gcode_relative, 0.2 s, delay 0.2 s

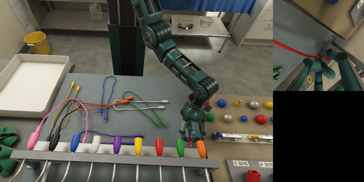R 535 298 904, 62 0 -78, 78 -1 62, 21, tips 0 30 106, 12 7 150, -12 7 149. Base. Camera 780 68 1526, -61 0 -79, -3 100 3

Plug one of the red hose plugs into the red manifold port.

G91 G1 X5.9 Y-0.1 Z0.2 A-0.1 B0.2 C0.2 S6.5
